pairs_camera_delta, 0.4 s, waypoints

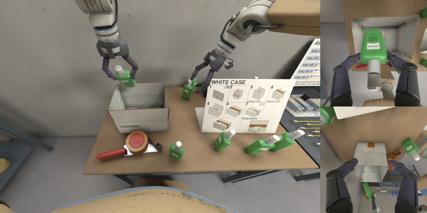R 159 -102 484, -41 62 67, 5 74 -67, 78, tips 0 -47 146, 0 47 147. L -147 -120 429, -1 53 85, 100 -5 4, 54, tips 0 35 146, 0 -35 146. Base. Head 4 48. Camera 564, 0 -66 -75

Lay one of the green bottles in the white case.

R: position x=+0 y=+0 z=+0 rotation rx=+0.2 ry=+0.1 rz=-0.2 grip=+1 thumb thumb_x=+0 thumb_y=+0 thumb_z=+0 index index_x=+0 index_y=+0 index_z=-1 | L: position x=-2 y=+15 z=+24 rotation rx=-0.1 ry=-0.3 rz=+0.0 grip=-15 thumb thumb_x=+0 thumb_y=-20 thumb_z=-5 index index_x=+0 index_y=+29 index_z=-8 | base forward=+0 left=+0 turn_left=+0.1
